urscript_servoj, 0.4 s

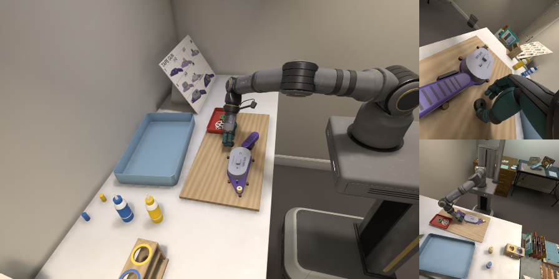R joints -17 76 -56 78 -87 -88 43, 523 -40 41, -1 0 -100, 18 98 0, 32, tips 13 18 104, 18 62 105, 3 63 105. Torso joints 577. Base. Camera 372 649 662, 25 -72 -65, -96 -25 -9
servoj([-0.2939, 1.3197, -0.9767, 1.3531, -1.5177, -1.5341, 0.7452])
rq_move(155)
set_thumb([0.013, 0.018, 0.104])
set_index([0.018, 0.062, 0.105])
set_middle([0.003, 0.063, 0.105])
set_torso([0.577])
set_base([0.000, 0.000, 0.0000])

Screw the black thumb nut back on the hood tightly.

servoj([-0.2813, 1.3473, -0.9578, 1.3386, -1.5038, -1.5140, 0.7330])
rq_move(150)
set_thumb([0.013, 0.016, 0.105])
set_middle([0.003, 0.063, 0.106])
